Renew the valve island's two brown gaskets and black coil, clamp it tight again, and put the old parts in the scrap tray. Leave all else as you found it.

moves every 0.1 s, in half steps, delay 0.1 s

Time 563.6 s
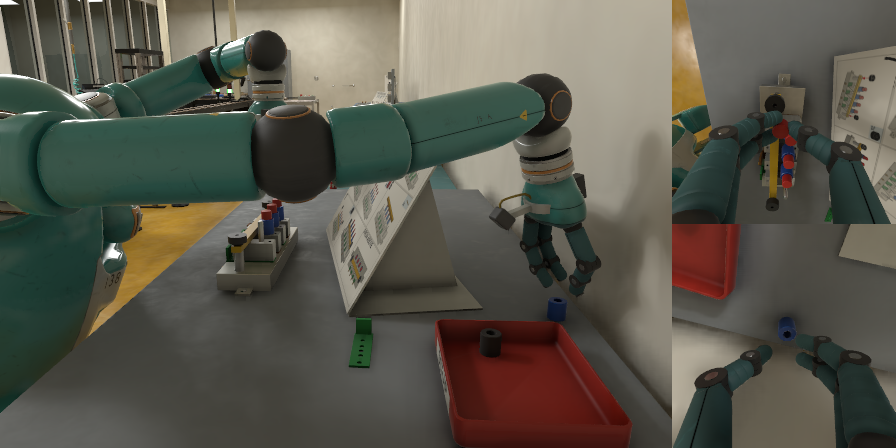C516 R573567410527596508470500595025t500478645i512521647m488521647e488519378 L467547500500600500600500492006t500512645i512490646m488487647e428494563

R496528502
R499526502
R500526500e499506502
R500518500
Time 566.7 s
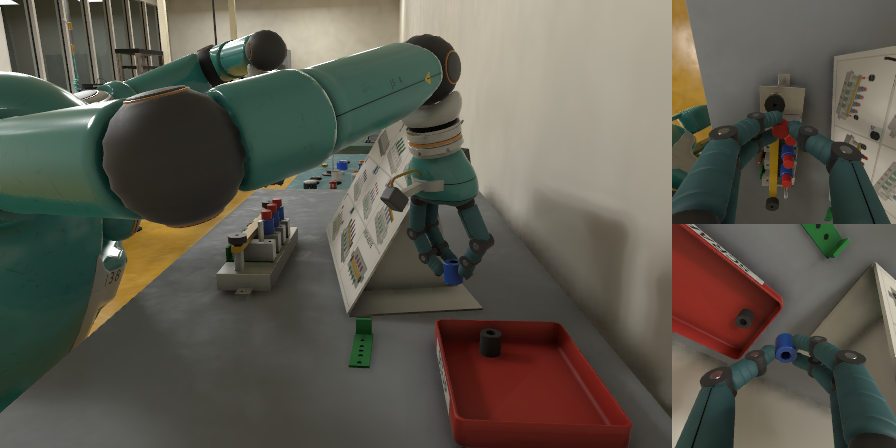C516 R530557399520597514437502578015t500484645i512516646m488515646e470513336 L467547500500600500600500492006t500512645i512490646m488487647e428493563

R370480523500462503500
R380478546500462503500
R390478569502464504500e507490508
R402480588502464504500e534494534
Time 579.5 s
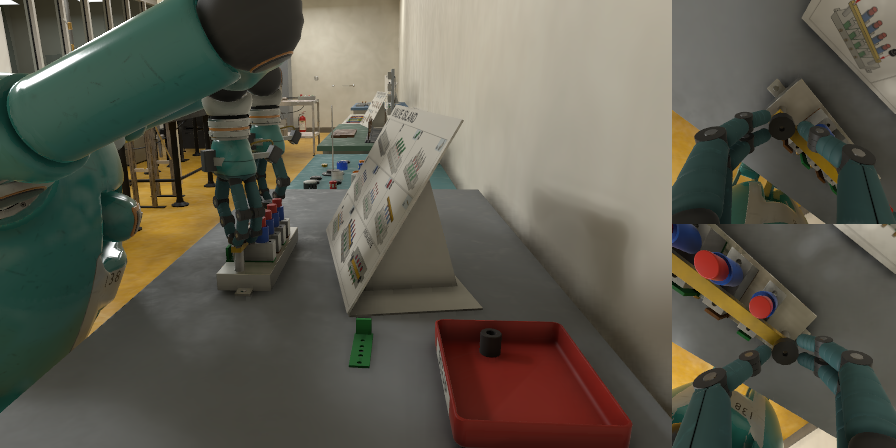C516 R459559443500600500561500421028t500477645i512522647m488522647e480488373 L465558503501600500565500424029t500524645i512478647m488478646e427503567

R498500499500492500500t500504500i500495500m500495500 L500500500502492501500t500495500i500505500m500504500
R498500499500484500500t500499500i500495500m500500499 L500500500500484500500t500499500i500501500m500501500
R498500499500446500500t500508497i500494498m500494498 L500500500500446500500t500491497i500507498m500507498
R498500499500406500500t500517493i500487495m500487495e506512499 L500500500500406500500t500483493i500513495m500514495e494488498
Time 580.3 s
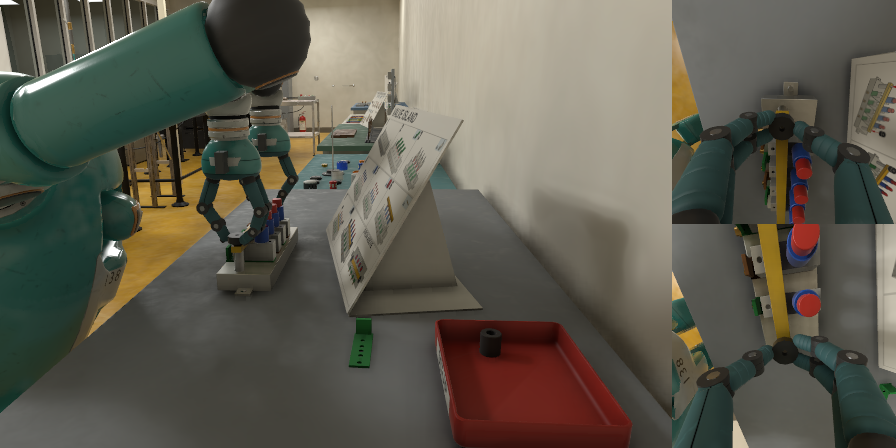C516 R459560443500600500600500494019t500481645i512518647m488517646e482492373 L465559503500600500600500499019t500518645i512483646m488481646e427501567

R501498498500380500500t500519492i500484493m500487495e505518497 L499498502500380500500e494482498
R501498498498382499500t500521491i500482493m500486495 L499498502500380500500
R501500498498382499500t500522490i500481492m500485494 L499498502500382500500
R502498497500380500500e503516500 L500498500500382500500
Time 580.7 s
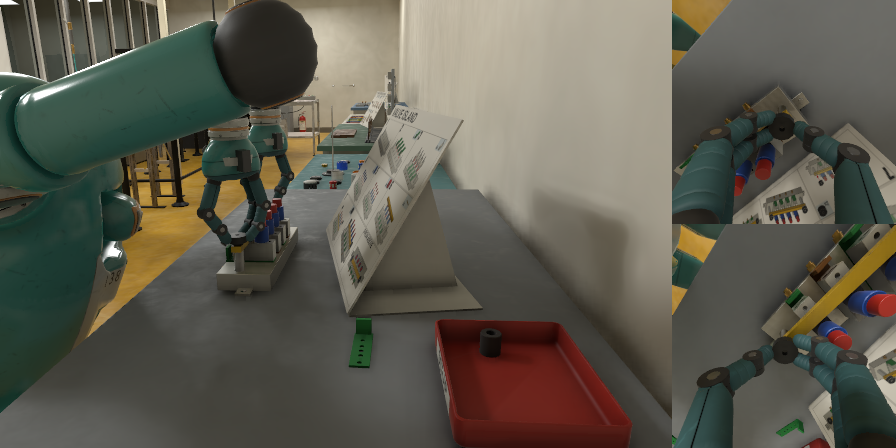C516 R459559443500600500568500573019t500481645i512518647m488517646e484497373 L464558503500600500563500577019t500518645i512483646m488482646e426498566

R502498497500382500500 L498498499500382500500
R503500500500382500500 L498498499498382499500e494486498
R503498500498382499500 L498498499498382499500
R503498500500382497500 L498498499499382502500
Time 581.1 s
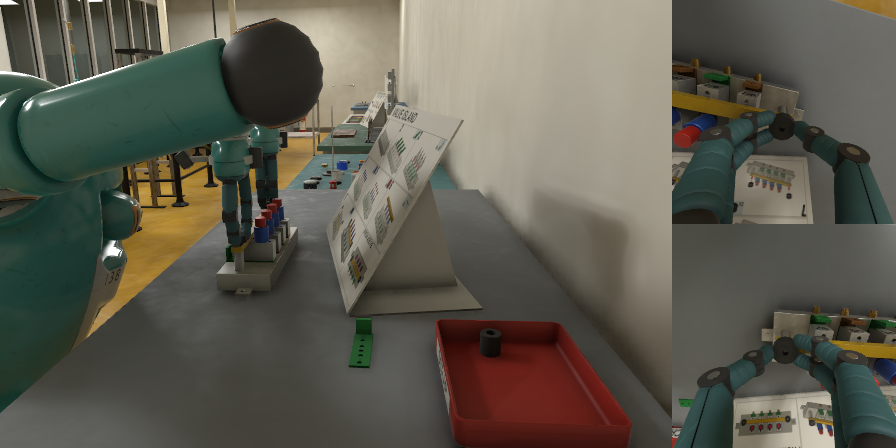C516 R459559443500600500485500599019t500482645i512518647m488517646e485501373 L464558503500600500480500598019t500518645i512483646m488482646e425496566

R503498500500382500500e503514502 L500498500499380502500e498486496
R503498500500382500500 L501498498500380500500
R503500500500382497500 L501498498500382500500
R502498501500380497500 L501498498500382500500e498488496
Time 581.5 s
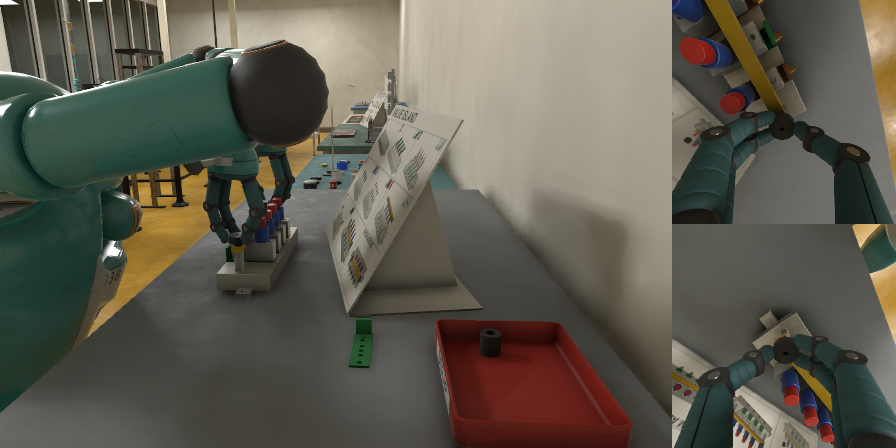C516 R460559443500600500414500552019t500482645i512518647m488517646e486506373 L464558503500600500411500546019t500518645i512483646m488482646e424493566

R502498501498380499500e503512505 L501498498500382500500
R502498501498382499500 L501498498500382500500
R502498501498382499500 L501500498499380502500
R500498500500382500500 L503498500499380502500e498488496
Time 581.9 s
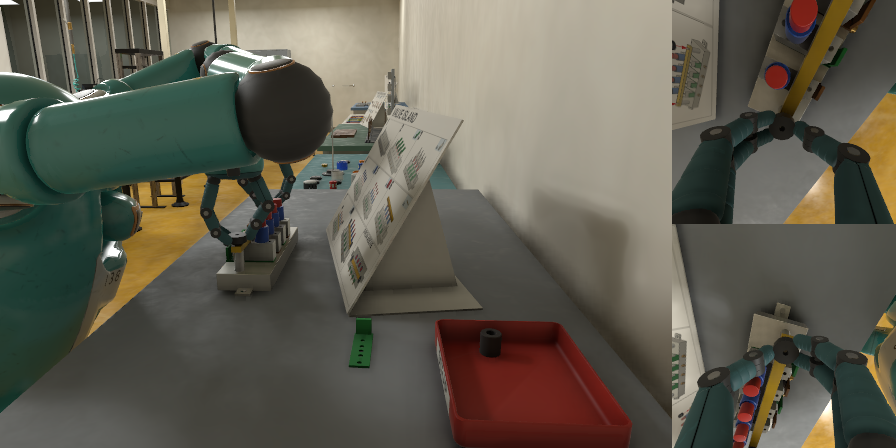C516 R460559443500600500406500466019t500482645i512518647m488517646e487509375 L464558503500600500408500461019t500518645i512483646m488482646e424491565

R500498500501380498500 L503498500500380500500
R500500500501388498500 L503500500501390498500e497484495
R500498500500430497500 L500500500500430500500
hold
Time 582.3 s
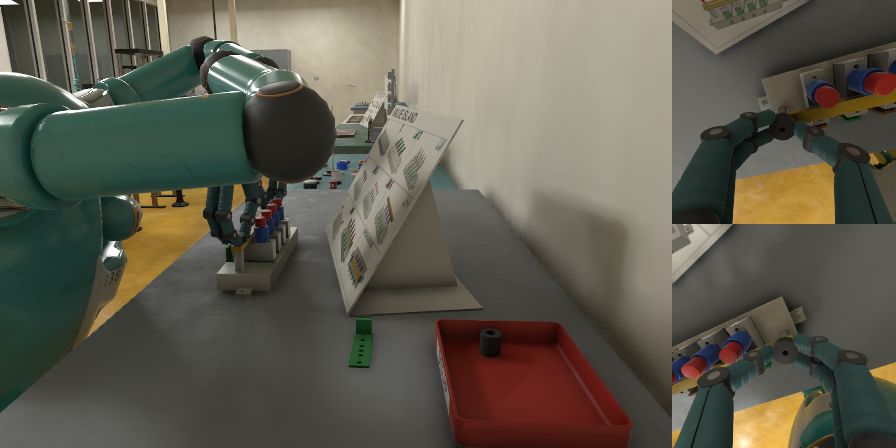C516 R459559444500600500457500410019t500482645i512518647m488517646e487514376 L464558502500600500462500408019t500518645i512483646m488482646e424488564

R501500498500496500500 L500500500500496500500
hold
hold
R501498498500502500500t500516494i500485495m500488496 L500498500500502500500t500483493i500512496m500514495
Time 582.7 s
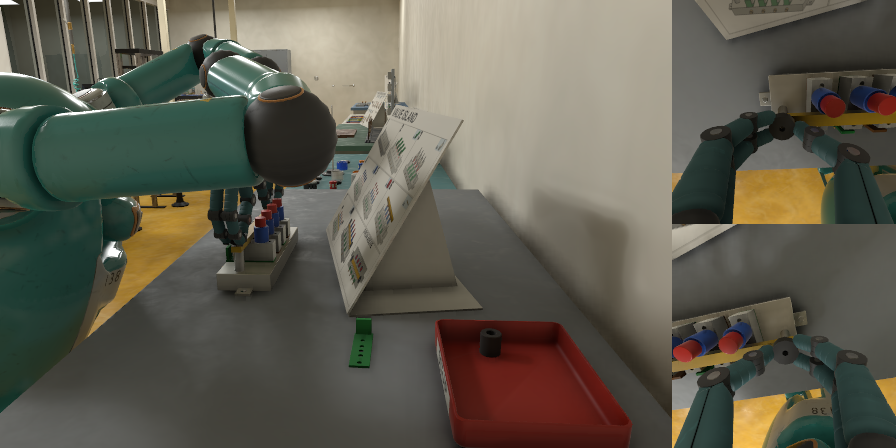C516 R459559444500600500476500403019t500482645i512518646m488517646e488515376 L464558502500600500482500402019t500518645i512483646m488482646e424488563

R500496500500508500500t500506498i500495498m500496499 L500496500500506500500t500494498i500504499m500505499
R500496500500518500500t500499500i500501500m500501500 L500496500500518500500t500501500i500499500m500499500
R502496501500534500500t500498500i500502500m500502500e499486494 L500496500500532500500t500502500i500498500m500498500
R503494500500566500500t500498500i500502500m500502500 L500494500500566500500t500502500i500498500m500498500
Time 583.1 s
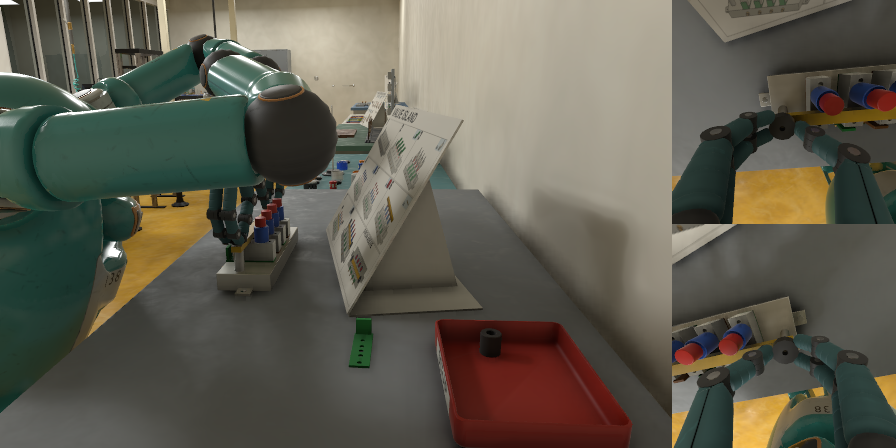C516 R459559444500600500470500405021t500480645i512519647m488518646e488515376 L464558502500600500475500403021t500519645i512482647m488481647e424488564

R501492498500598500500 L498492499500598500500
R500492500500614500500t500499499m500500499 L499494502500614500500e499508504
R500494500500616500500t500500499 L499494502500616500500i500500499
R500496497502616501500e493474492 L499496502500616500500i500499500
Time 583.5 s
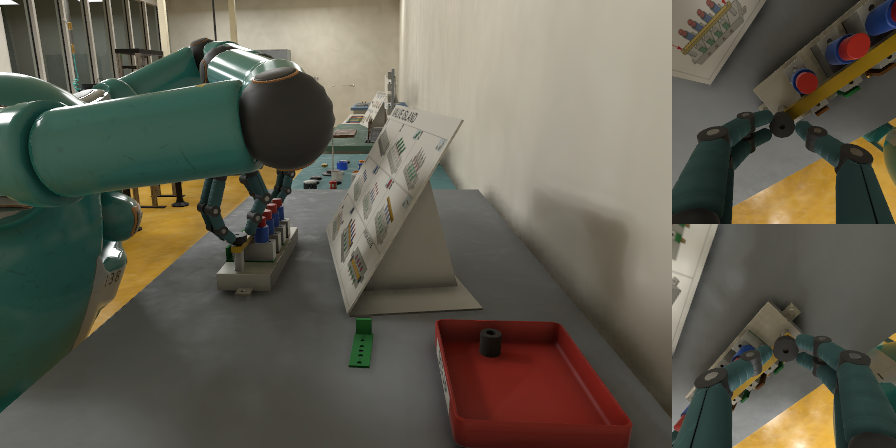C516 R460558443500600500425500434026t500478645i512521647m488521647e487510375 L464557502500600500429500429025t500521645i512480647m488479647e424490564

R500498497502618501500 L499500502500618500500t500501500m500499500
R501500498500618503500t500500501i500501500m500501501 L500500503500618500500t500502500i500498500e500508503
R498500499499616502500t500499501m500502501 L500500503500616500500
R498500499500616500500 L502500501501616498500i500499500
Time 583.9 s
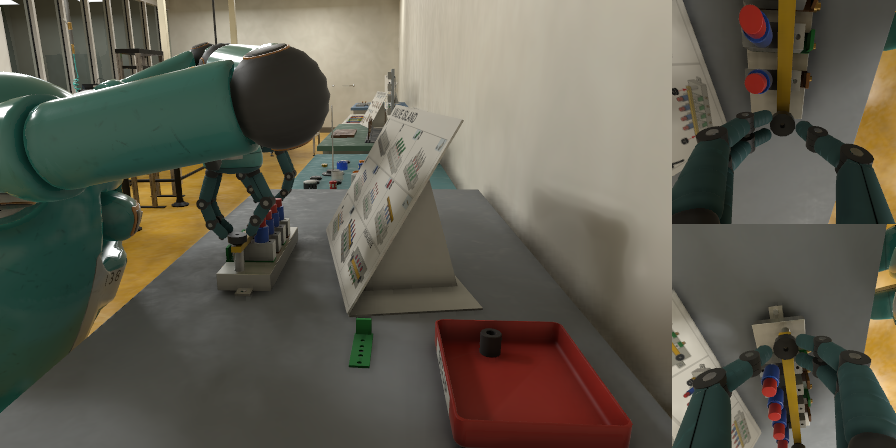C516 R460557443500600500403500526025t500478644i512521647m488520646e486505374 L464556503500600500402500520027t500522645i512479646m488478647e424492565

R498500499500616500500e494472495 L502500501501616498500
R498500499502616501500t500499500 L502500501500616500500
R498500499502616501500 L502500501500616500500e502506501
R498500499502616501500 L500500500500618500500
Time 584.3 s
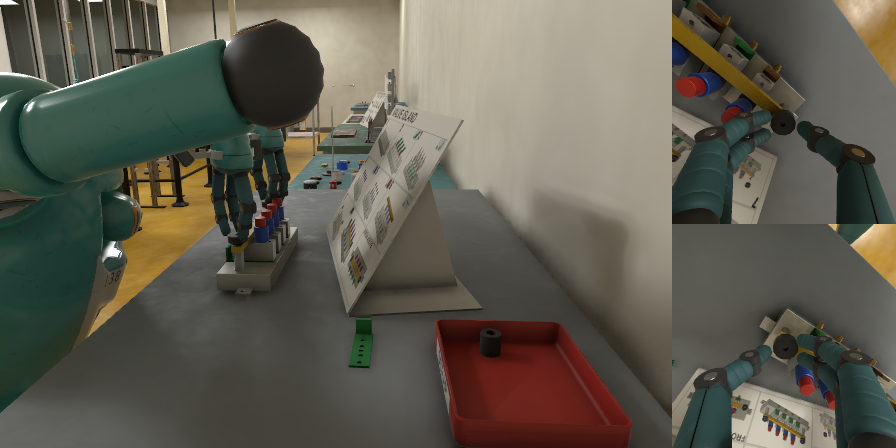C516 R460557443500600500458500591027t500477645i512522647m488522647e485500373 L464556503500600500452500588028t500523645i512478646m488478647e424495566

R500498500500616500500 L501500498501618498500
R499500502499616502500 L503502500501616498500
R499500502500618503500e493474499 L503500500500616500500e503510500
R499500502502616501500 L501500498500616500500
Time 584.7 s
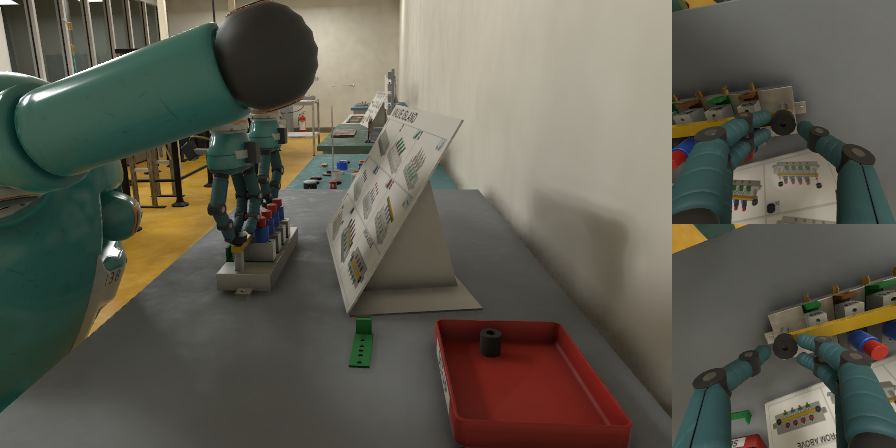C516 R459557443501600500532500595028t500477645i512522647m488522647e483496373 L464556503500600500527500596028t500523645i512478646m488478647e425498567

R499500502500616500500 L501498498501616498500
R499500502500616500500 L501500498501616498500e504510501
R499500502500616500500 L501500498500616500500
R499502502502616501500 L498502499500616500500e503506500
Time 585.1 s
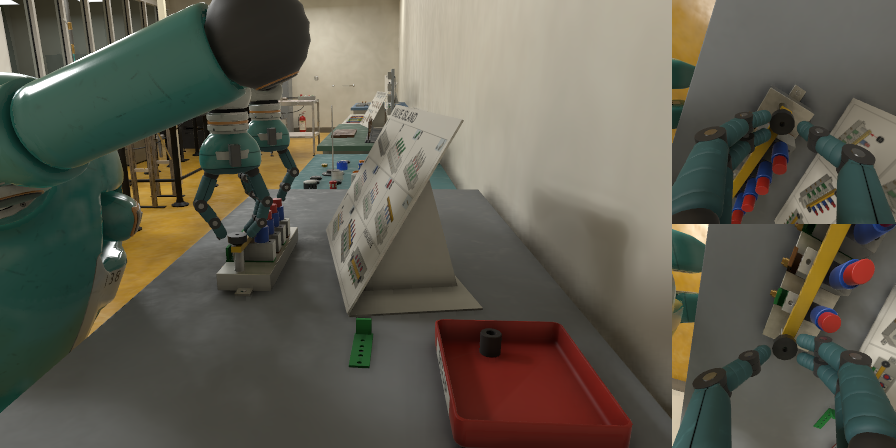C516 R459557443500600500597500525028t500477645i512522647m488522647e482491373 L465556503500600500595500531028t500523645i512478646m488478647e426500567

R502506501502618501500 L498506499501618498500
R502508501500618500500e492480504 L498510499501618498500
R502510501500608500500e492480504 L500512497500608500500
R500506500500568500500e494486501 L500506500500566500500
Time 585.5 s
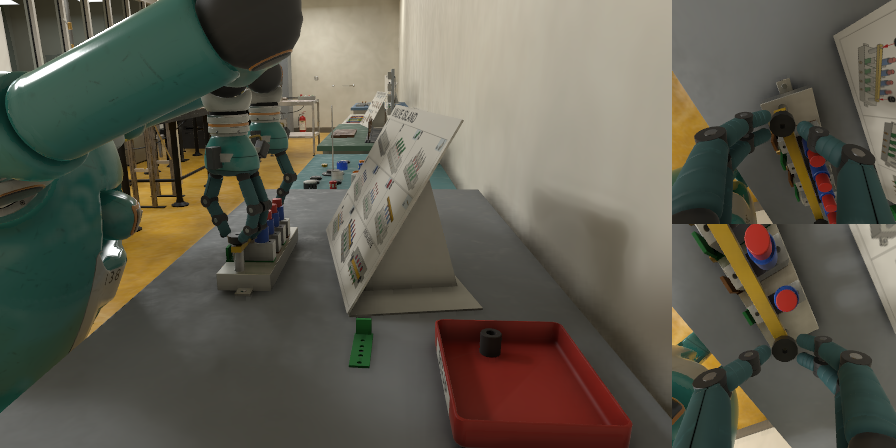C516 R459558443500600500581500442028t500477645i512522647m488522647e480487373 L464557503500600500584500446028t500523645i512478646m488478647e427502567

R500502500 L500500500500524500500
L500500500500504500500
hold
Rt500504500i500495500m500495500 Lt500496500i500504500m500505500
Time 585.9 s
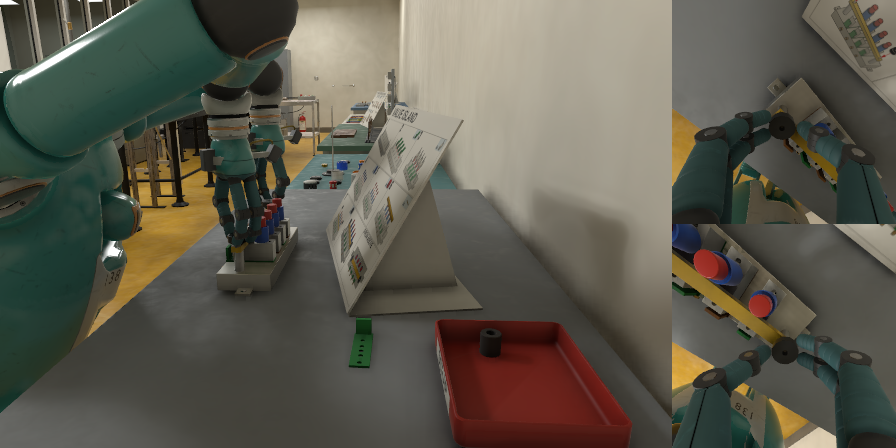C516 R459559443500600500560500420028t500477645i512522647m488522647e479485374 L464558503500600500565500424028t500523645i512478646m488478647e428504567

R500500500500496500500i500494500 L500500500500496500500t500495500m500506500
R500500500500486500500t500504501i500494500m500495500 L500500500500486500500i500505500
R500500500500446500500t500500501i500498499m500499499 L500500500500446500500t500495500i500499500m500500499
R498500499500404500500t500506498i500495498m500494498 L500500500500404500500t500497499i500503499m500504498e497486498
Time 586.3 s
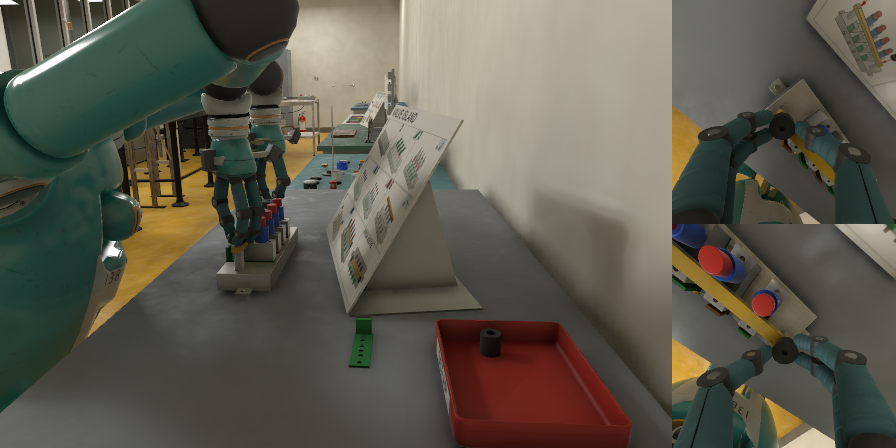C516 R459559443500600500568500427022t500479646i512518648m488519647e479485374 L464558503500600500572500430022t500520646i512480647m488481647e427504567

R498500499500386500500t500512495i500491496m500490496 L502500501500386500500t500491497i500507498m500509497
R498500499500382500500t500517492i500487495m500487495e507518498 L500500503500380500500t500486494i500513496m500514496
R498498499500380500500t500516493 L499500502499380502500t500485493i500513495m500514495
R500498497501380498500i500487496m500487496 L499500502499382502500t500485494i500513496
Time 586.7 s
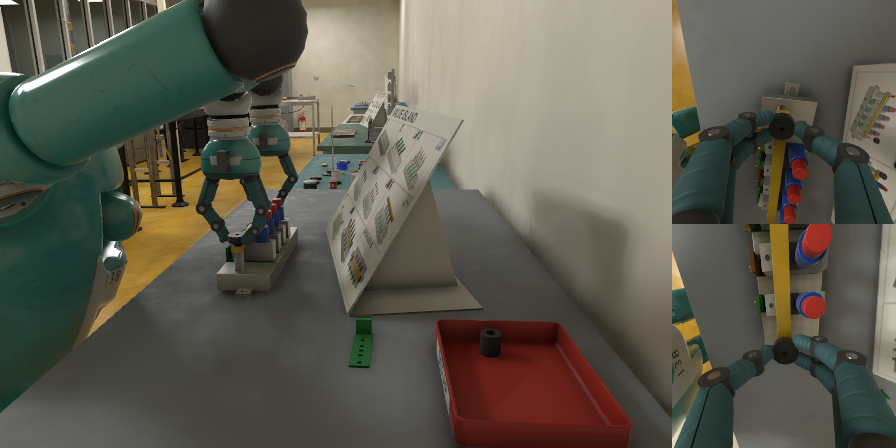C516 R459559443500600500600500502019t500481645i512517646m488518646e481490373 L465558503500600500600500508020t500518645i512481646m488482647e427501567

R501498498501380498500 L499500502500380500500m500513496e496488499
R501498498498380499500 L500498500500380500500
R501498498498380499500e506516502 L500498500500380500500e494482498
R501498498500382500500 L500500500500380500500
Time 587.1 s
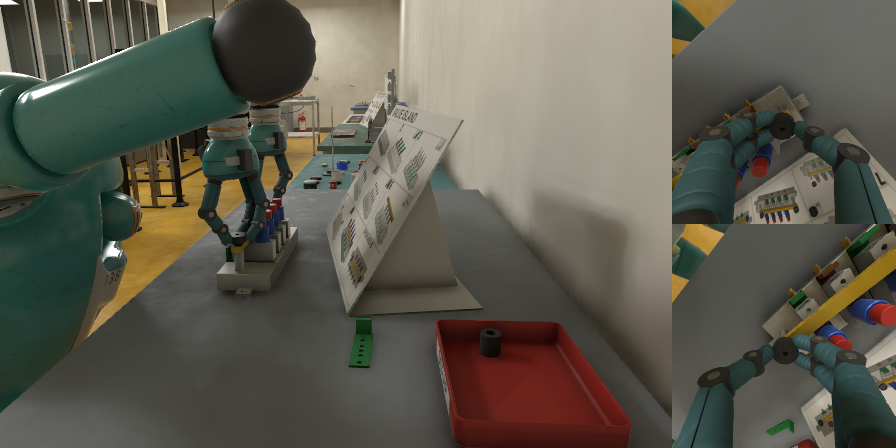C516 R459559443500600500560500580019t500481645i512517647m488518647e483495373 L464558503500600500556500583019t500518645i512482646m488483647e426499567

R501498498500382500500 L498500499500380500500
R503498500498380499500e507520501 L498500499499380502500
R503498500498380499500 L498500499499380502500
R503498500498380499500e505516504 L498500499500382500500e495482496
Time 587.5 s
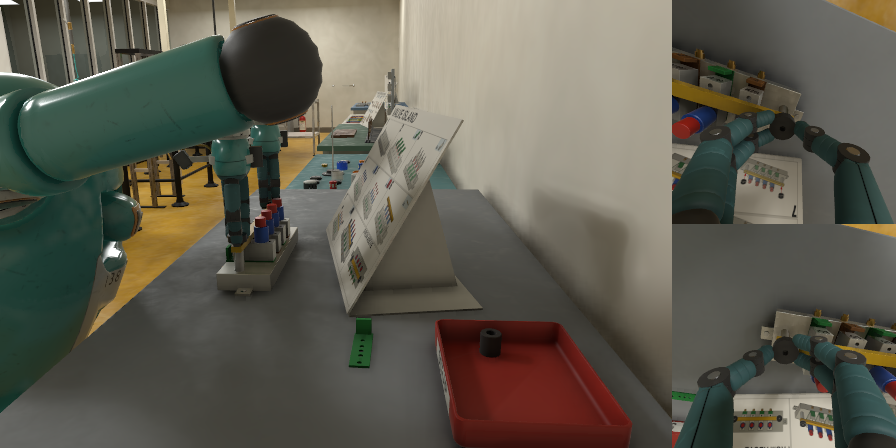C516 R459559443500600500487500599019t500481645i512517647m488518647e484500373 L464558503500600500481500598019t500519645i512482646m488483647e425497566

R502498501500380500500 L498500499500382500500
R502498501500382500500 L498500499500380500500
R502498501500382497500e503514505 L500500497500380500500
R502498501500380497500 L500500497500382500500
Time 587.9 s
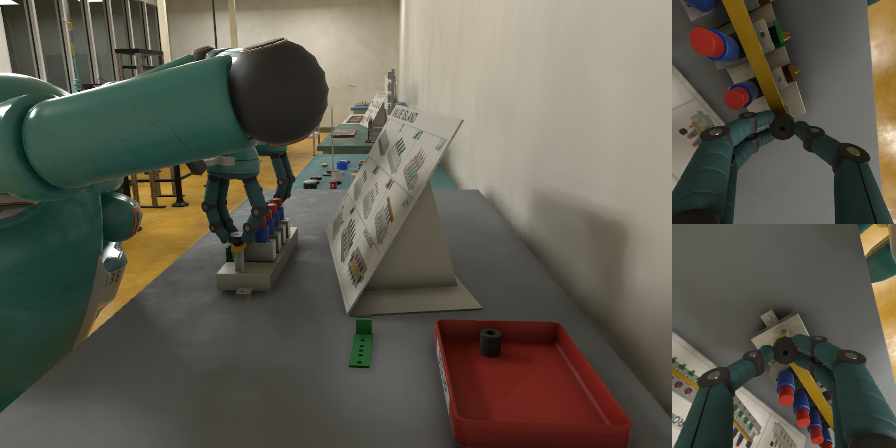C516 R460559443499600500415499552019t500481645i512517647m488518647e486504373 L464558503500600500412500547019t500519645i512482646m488483647e424494566

R502498501501380498500 L501500498500380500500
R502498501500382500500 L501500498499380502500e498488496
R500498503498382499500 L501500498497382500500
R499498502500380497500e503512510 L501500498498380499500
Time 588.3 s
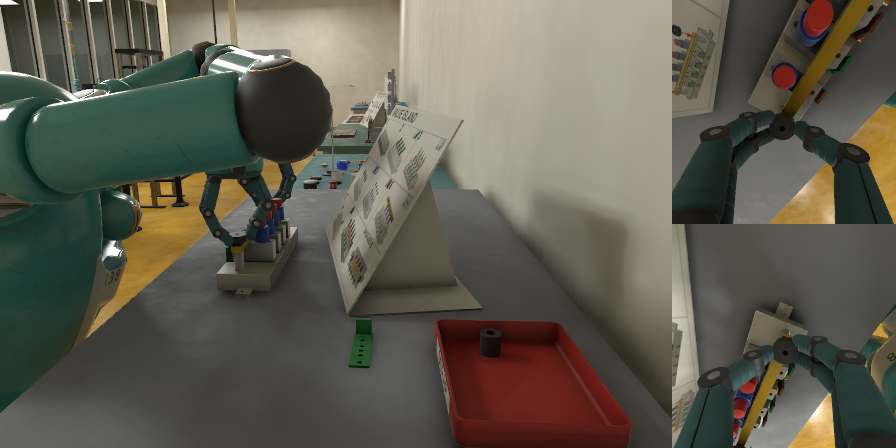C516 R460559443499600500406500467019t500481645i512517647m488518647e486509374 L464558503500600500408500461019t500518645i512482646m488483647e424491565

R499498502501380498500 L501500498500380500500e498484493
R499498502501388498500 L501500498500390500500
R500498500500430500500 L501500498500432500500
Rt500513495i500489496m500489496 L501500498500474500500
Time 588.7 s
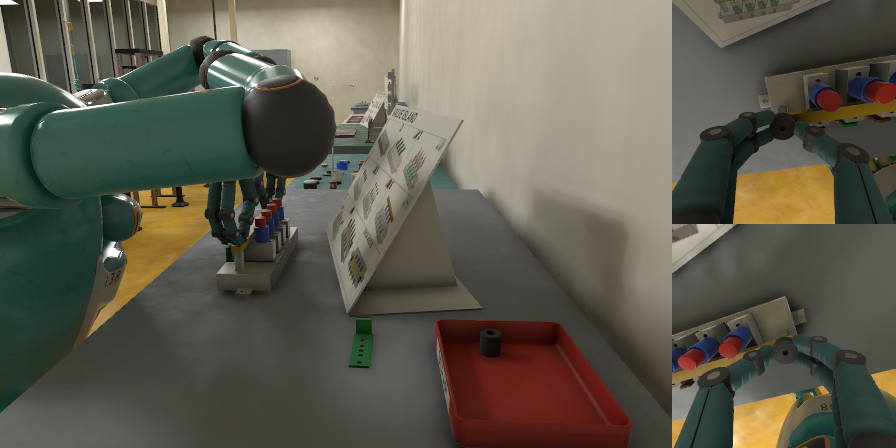C516 R459559444500600500472500404019t500481645i512517647m488518647e487512376 L464558502500600500477500403019t500518645i512482646m488483647e424489564

Rt500510496i500491497m500491497
R500498500501500498500
hold
Rt500508497i500493498m500493498 Lt500488496i500509497m500509497
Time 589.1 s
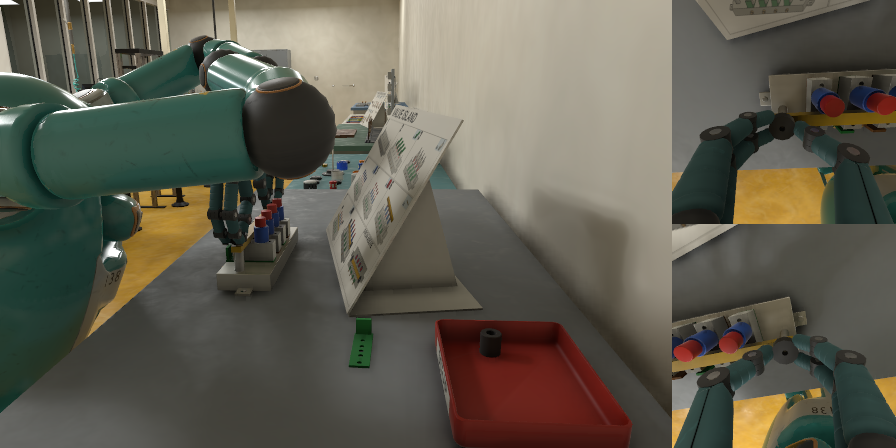C516 R459559444500600500476500403020t500481645i512517647m488518647e487513376 L464558502500600500482500402019t500518645i512482646m488483647e424488564

R502498501500502500500t500503499i500498499m500498499 L500498500500504500500t500496499i500503499m500503499
R502498501500506500500t500499500i500501500m500501500 L500498500500508500500t500501500i500499500m500499500
R500496500500516500500t500498500i500502500m500502500 L500498500500516500500t500502500i500498500m500498500
R500496500502532501500t500497500i500503500m500503500 L500498500500532500500t500503500i500497500m500497500
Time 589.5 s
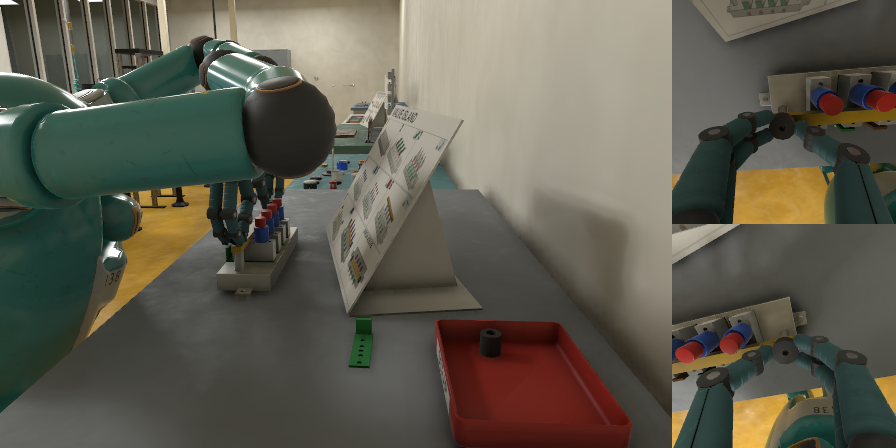C516 R459559444500600500472500404022t500480645i512519647m488520647e487513376 L464558502500600500478500403022t500520646i512480647m488481647e424488564

R500496500502566501500 L500496500500566500500
R501494498500600500500t500499500e495474493 L499494502500598500500e498504503
R501492498499614502500 L499492502500614500500
R501494498500616503500i500502500 L499492502500616500500m500499500
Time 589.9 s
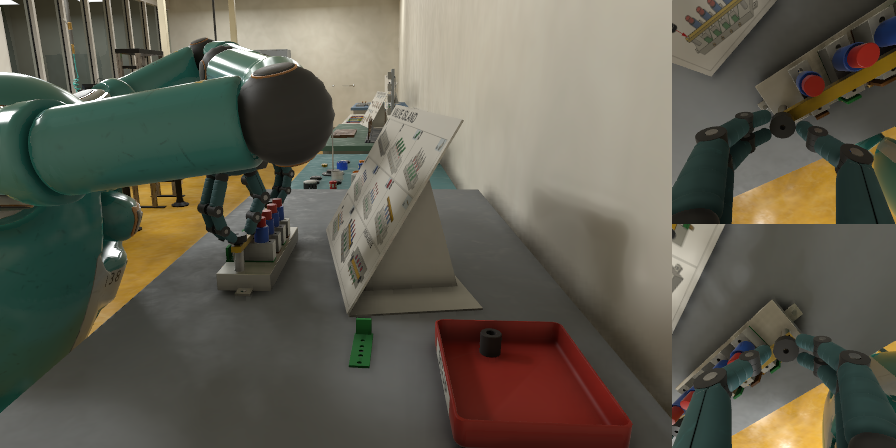C516 R460558443500600500425500434027t500477645i512521647m488522647e487510375 L464557503500600500429500429027t500522646i512478647m488479647e424489564

R501498498500616500500 L499496502500616500500
R500498497500616500500t500499500e494474495 L500498503500616500500t500501500e500508503
R498498499500616500500i500500499 L500500503500618500500
R498500499502616501500 L500500500501618498500
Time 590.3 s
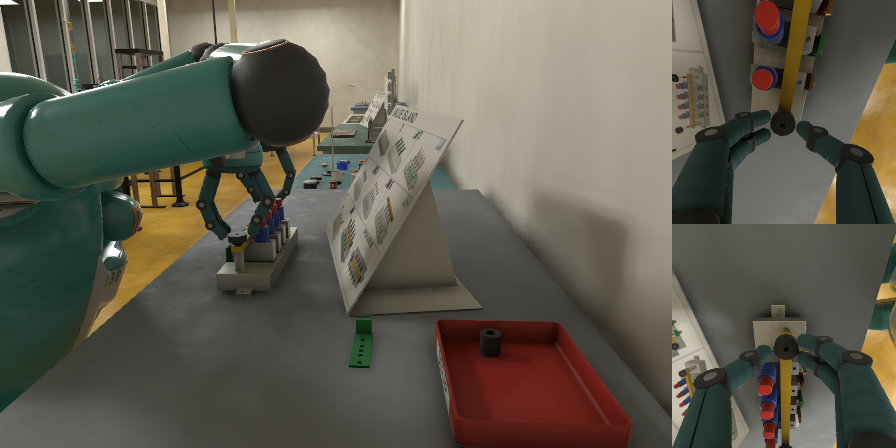C516 R460557443500600500401500515028t500477645i512523647m488522647e486505374 L464556503500600500400500509028t500523646i512478647m488478647e424492565

R498502499500616503500e495478493 L500502500501616498500
R498500499500618503500 L502500501500616500500
R500498500500618500500 L502500501500616500500e502506501
R498500499500616500500 L502500501500618500500
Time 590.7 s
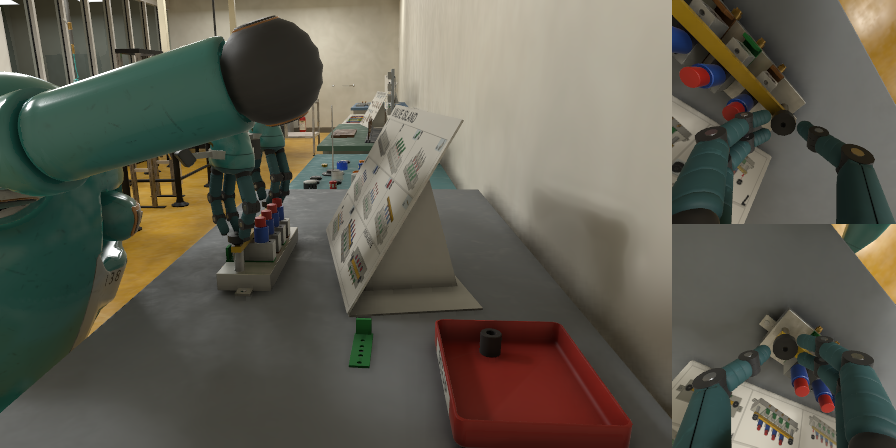C516 R459557443500600500448500586029t500476645i512522646m488522647e484500373 L464556503500600500443500582028t500523646i512478647m488478647e424495566

R498500499502616501500 L502500501501618498500
R498500499502616501500e491478498 L502502501501616498500
R500500500500616500500 L501500498501616498500e504506498
R499500502500618500500 L501498498502618501500
